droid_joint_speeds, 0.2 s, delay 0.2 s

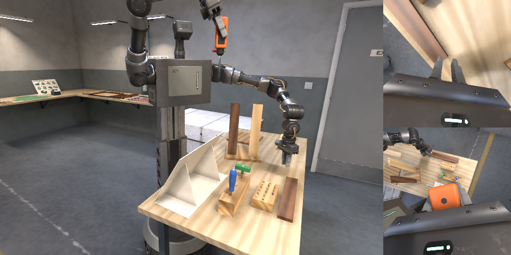R joints 147 7 -111 66 -70 56 100, 540 -37 733, 21 38 -90, 88 -47 0, 42. L joints 76 43 -103 72 -63 -3 -162, 567 401 103, 5 -3 -100, -98 20 -5, 21. Torso joints 877. Base. Camera 1259 -537 636, -85 44 -30, 46 89 1

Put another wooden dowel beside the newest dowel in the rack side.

[0.00, 0.00, 0.00, 0.00, 0.00, 0.00, 0.00, 0.71, 0.03, -0.60, -0.03, -0.34, -0.11, -0.05, 0.11, 0.81, 0.000, 0.000, 0.000, 0.00]
